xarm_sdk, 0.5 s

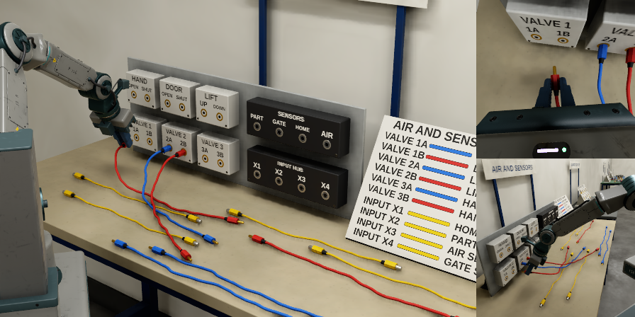R 686 -265 96, 39 -32 -86, -63 -78 0, 14. Base. Camera -1398 -139 847, 91 -19 -36, -21 -98 -1
arm.set_servo_cartesian([685.9, -264.5, 96.1, 179.8, -30.7, -39.0])
arm.set_gripper_position(105)
base.move(0.0, 0.0, 0.0)

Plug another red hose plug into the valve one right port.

arm.set_servo_cartesian([698.2, -279.0, 84.1, 179.6, -30.9, -51.4])
arm.set_gripper_position(0)
base.move(-0.1, 0.0, 0.0)
